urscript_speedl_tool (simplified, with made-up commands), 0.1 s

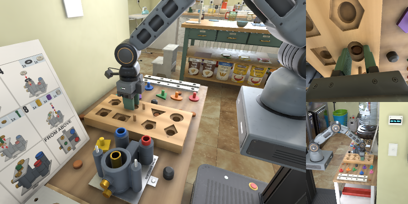R -73 332 504, 0 100 0, 37 0 93, 29. Base. Camera 380, 1 54 84, 100 -2 0

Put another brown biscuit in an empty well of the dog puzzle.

speedl(in_tool([0.001, 0.004, -0.050, 0.00, 0.00, 0.00]), a=5)
rq_move(176)
set_base([0.000, 0.000, 0.00])
